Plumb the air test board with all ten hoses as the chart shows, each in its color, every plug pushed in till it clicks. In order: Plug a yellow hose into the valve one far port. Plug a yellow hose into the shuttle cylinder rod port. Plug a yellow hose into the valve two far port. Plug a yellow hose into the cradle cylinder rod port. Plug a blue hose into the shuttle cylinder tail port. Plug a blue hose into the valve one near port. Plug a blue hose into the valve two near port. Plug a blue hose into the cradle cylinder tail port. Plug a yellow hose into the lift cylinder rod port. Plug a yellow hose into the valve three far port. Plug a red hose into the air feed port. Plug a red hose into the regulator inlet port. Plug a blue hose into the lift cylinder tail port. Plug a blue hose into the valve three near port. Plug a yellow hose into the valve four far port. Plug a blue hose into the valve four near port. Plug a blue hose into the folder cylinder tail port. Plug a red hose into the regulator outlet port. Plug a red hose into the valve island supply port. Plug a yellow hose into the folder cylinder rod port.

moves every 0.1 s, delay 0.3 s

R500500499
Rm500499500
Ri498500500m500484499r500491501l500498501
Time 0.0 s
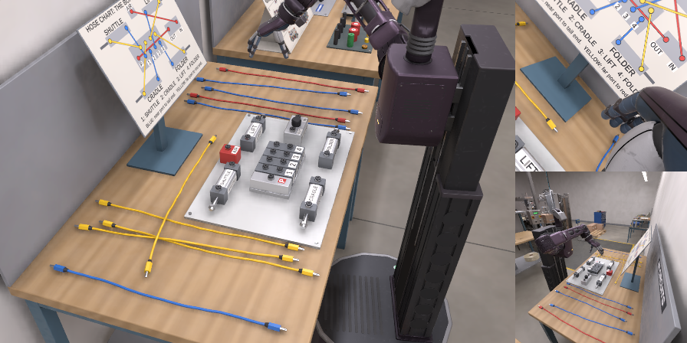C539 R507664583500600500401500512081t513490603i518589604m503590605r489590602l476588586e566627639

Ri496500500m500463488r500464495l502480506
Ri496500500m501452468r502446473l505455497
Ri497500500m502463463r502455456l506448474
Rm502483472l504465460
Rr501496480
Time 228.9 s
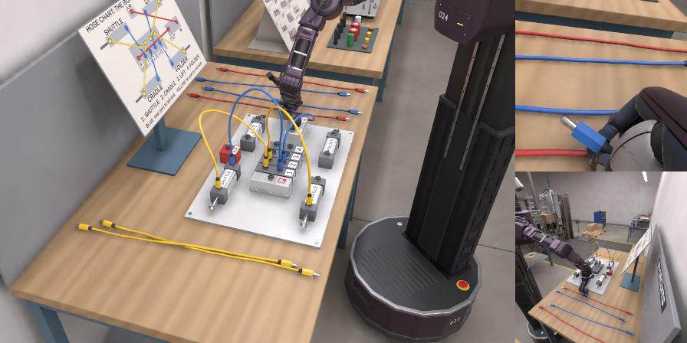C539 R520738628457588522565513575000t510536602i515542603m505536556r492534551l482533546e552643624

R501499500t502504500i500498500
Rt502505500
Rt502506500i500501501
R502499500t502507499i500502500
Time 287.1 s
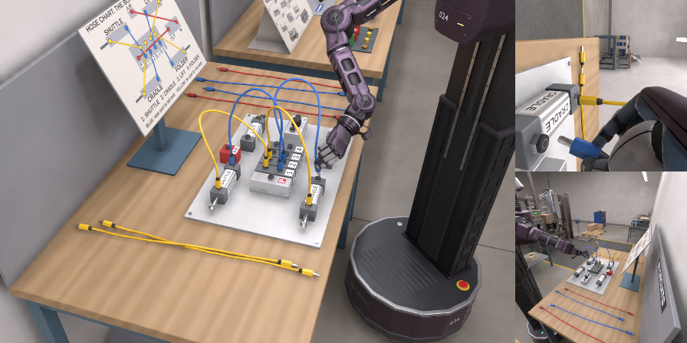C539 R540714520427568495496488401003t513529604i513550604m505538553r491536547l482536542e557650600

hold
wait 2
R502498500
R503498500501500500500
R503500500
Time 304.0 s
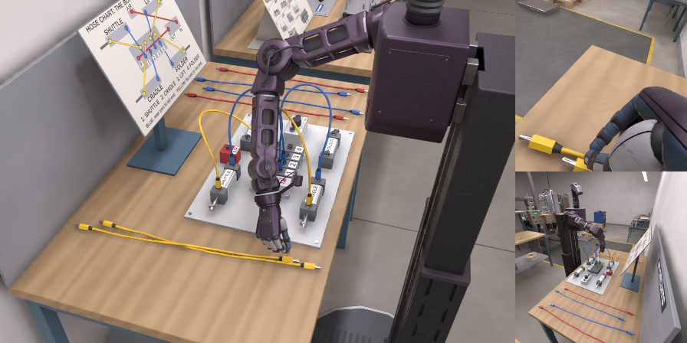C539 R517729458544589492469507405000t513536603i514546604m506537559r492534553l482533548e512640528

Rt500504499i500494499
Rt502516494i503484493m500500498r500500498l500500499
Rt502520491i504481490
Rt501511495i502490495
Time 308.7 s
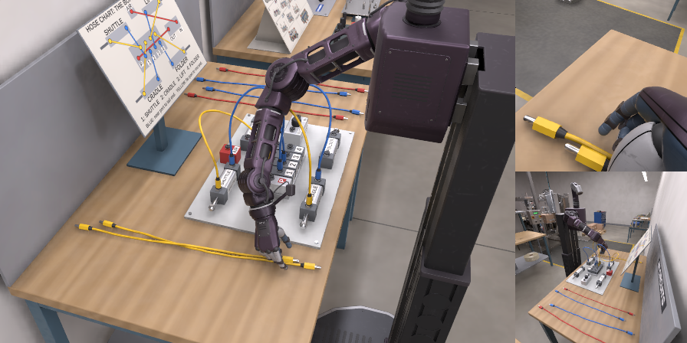C539 R517736458549587505481516403026t512512605i512565605m505537562r492534555l482533550e518652525

Rt500501500i500498500
Rt501507498i501492498
R501502499t500500501i500501500
R501510499t501508498i501492498l501500499e508512498
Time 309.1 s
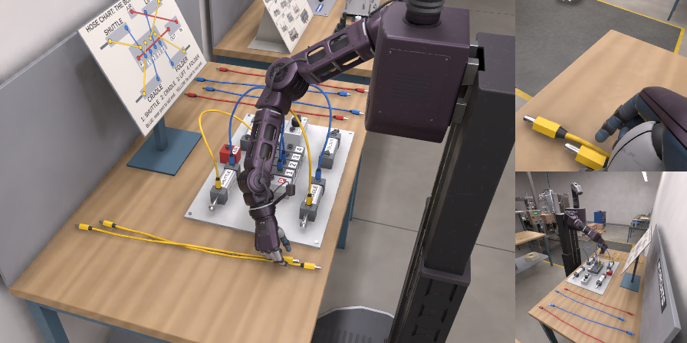C539 R517736458549587505481516403015t513520604i513558605m505537562r492534555l482533550e518652525

R500514499t499497501i499503501l501500500e511517497
R501510500i499503501e508512498
Rt499496501i498507502
R501505503i498509503
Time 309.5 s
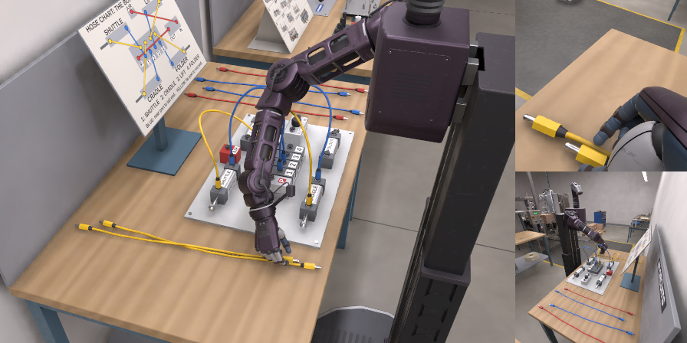C539 R517738457549587504481515403009t513524604i514554604m505537562r492534555l482533550e520656524

Ri498510503
Rt500505500i498507503
Rt500506500i499502502
Rt500506500i499501502
Rt500505500i499500502e504505501
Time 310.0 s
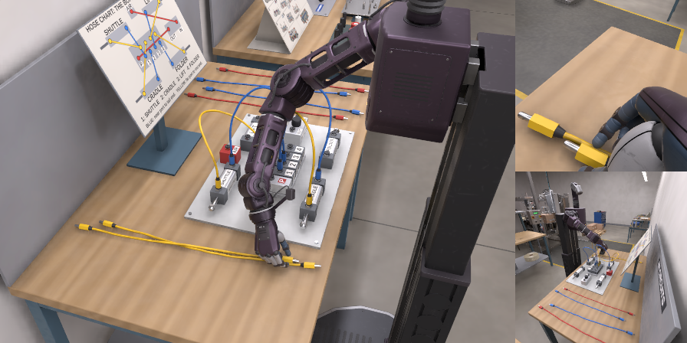C539 R517738457549587504481515403011t513521604i514552604m505537562r492534555l483533550e521656524

R501506503t501510497i500496499
Rt502523492i502485494m500500498r500500498l500500498
Rt504533484i504474486m500500497
Rt504533484r500500497
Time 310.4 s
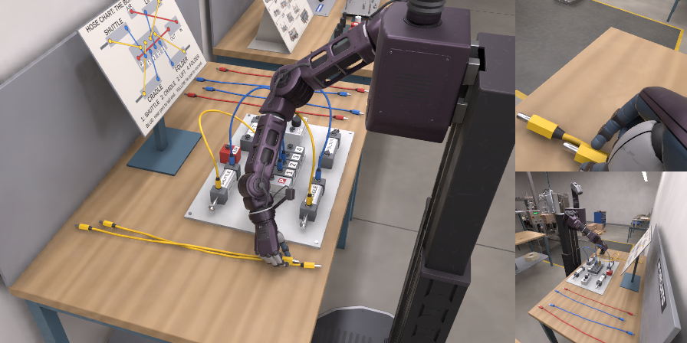C539 R517738457549587504481515403006t512524605i514550604m505537562r492534555l483533550e521657525

Rm500500497l501500498
Rt503528487i503476488r500500498e505506502
Rt502523491i502481492m500500497r500500498l500500498
Rt501517494i501486495r500500498l500500498e506508502
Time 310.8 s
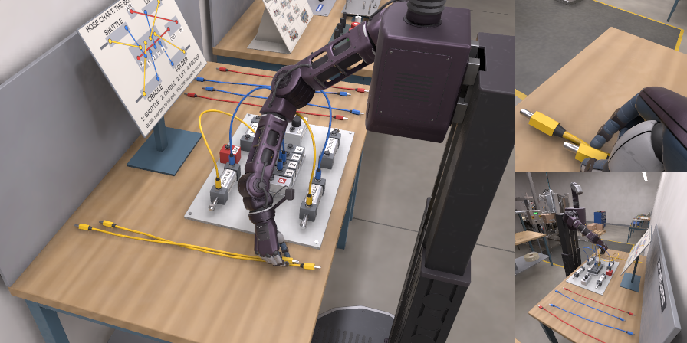C539 R516738457549587504481515403002t513528604i515550604m505537559r492534553l482533548e521657525

Rt501511496i500491497r500501498
Rt500512496l500501499
Rt501514496i501489497l500501500
R501505503t501516495i501488496m500500501
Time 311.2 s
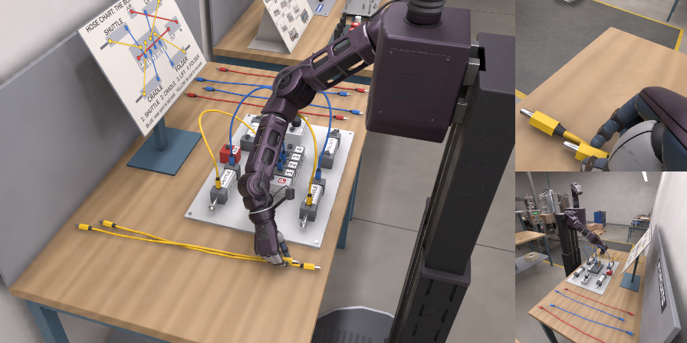C539 R517738457549587504481515403003t513528604i515550604m505537556r492534551l482533546e522659526

Rt501517494i501487495
Rt501518494i501486495
Rt502519493i502484494
R501502503t502520493i503483494m500500499
R501497503t502521492i503482493
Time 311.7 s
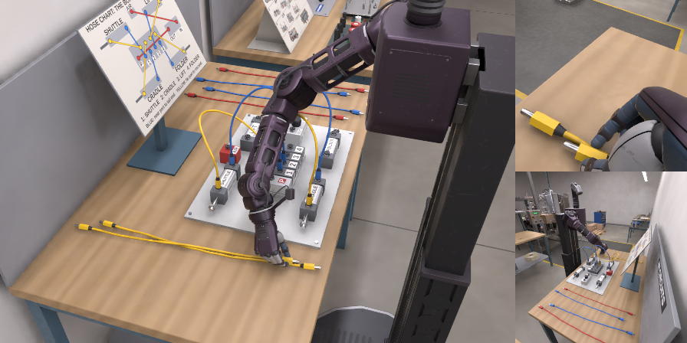C539 R517738457549587504481515403003t513528604i513551604m505537557r492534550l482534545e522659526

R501484502t502521491i503480492l500500499
R501470501t502517493i503482493
R501474500t500504498i499496498
R501486499t501504499i496496499m500500501l500500501
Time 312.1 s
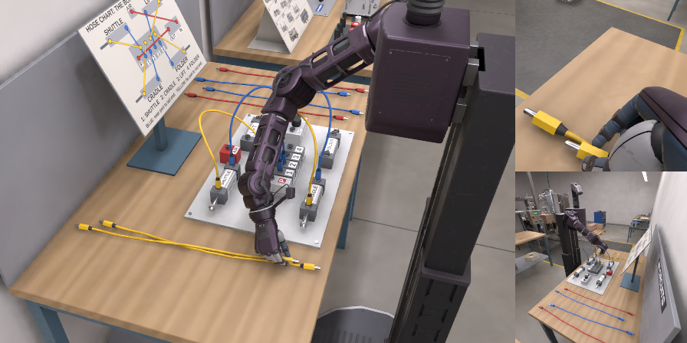C539 R517736458549587504481515403000t514536602i515545603m505537556r492534550l482534545e521656528

Rt500494503i497505503m500500506r500499505l500499505
Rt500498503i499502503m500500507r500499506
Rt500499502i500499501m500500505l500499504
Rt500494501i500503500
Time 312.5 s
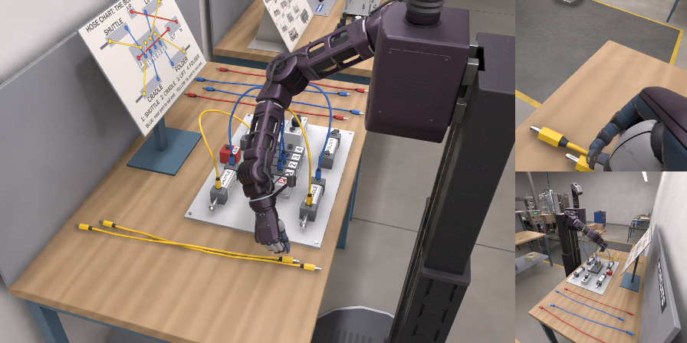C539 R517729458549587505481516403000t512536602i514545604m505536557r492534550l482533546e518651530

Rt500487500i499511499
Rt500487500i499512500
hold
hold
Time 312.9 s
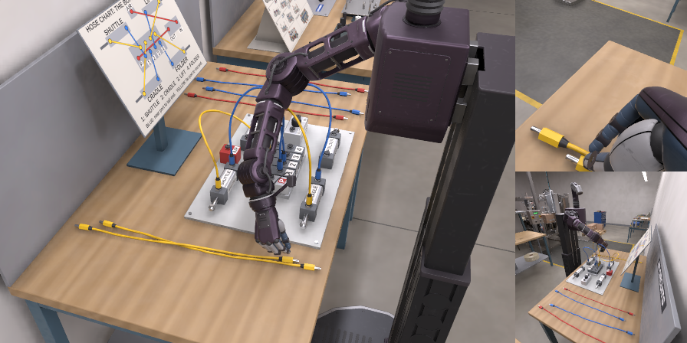C539 R517729458549587504481516403001t512529605i513550605m505536562r492534556l482532550e518651530

hold
hold
hold
hold
hold
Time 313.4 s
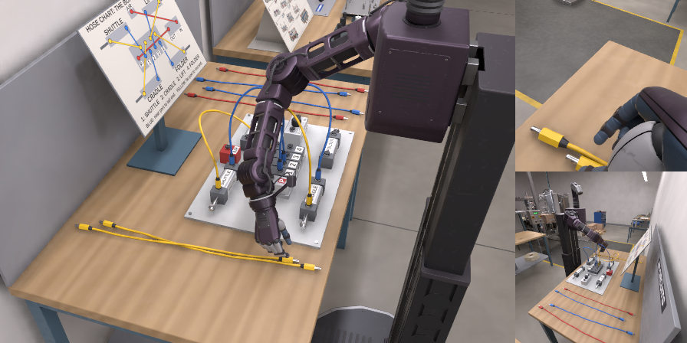C539 R517729458549587504481516403014t512521605i513558605m505536562r492534556l482532550e518651530

R499500500
R494501501
R489501502
R486501502
R487501502
R492501501
R497500499
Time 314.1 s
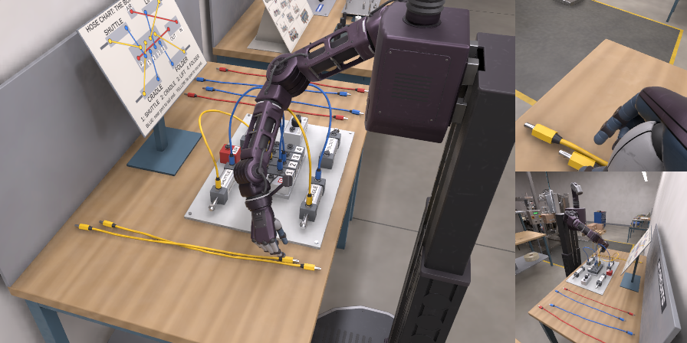C539 R513729459549587504481516403014t512521605i513558605m505536562r492534556l482532550e518652529

hold
hold
hold
R505507500496500502500
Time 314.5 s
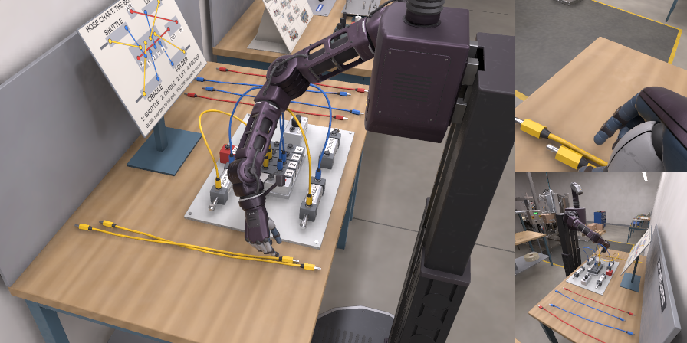C539 R511729459549587504481516403014t512521605i513558605m505536562r492534556l482532550e519652529

R509514499491501503500
R512518500488501504500
R511517500489501504500
R510511499493501503500
R508505498
